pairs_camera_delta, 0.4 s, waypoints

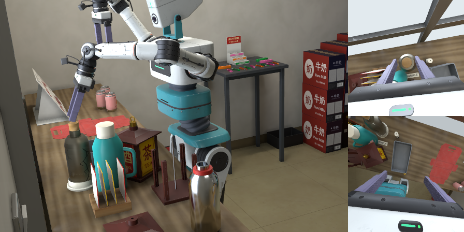R -305 -295 1952, 7 95 31, -45 -24 86, 128. L -391 -1 1682, -32 93 16, -32 -27 91, 62. Base. Camera 783, -7 -95 -31

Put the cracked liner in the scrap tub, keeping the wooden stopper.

L: position x=+3 y=+23 z=+9 rotation rx=+0.1 ry=+0.4 rz=+0.1 grip=-11 | base forward=+0 left=+0 turn_left=+0.0
